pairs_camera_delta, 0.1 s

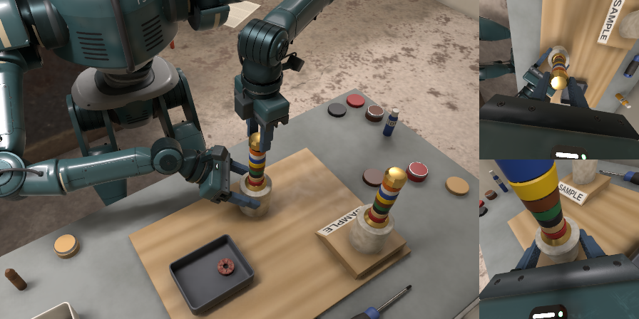R 30 66 895, 85 35 40, 1 75 -67, 71. L 37 -41 775, 0 66 75, 49 65 -58, 35. Base. Camera 784, 0 -66 -75

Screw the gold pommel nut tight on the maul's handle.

R: position x=+0 y=+0 z=+0 rotation rx=-0.1 ry=+0.0 rz=+0.1 grip=-10 | L: position x=+0 y=+0 z=+0 rotation rx=-0.1 ry=+10.0 rz=+11.3 grip=-35
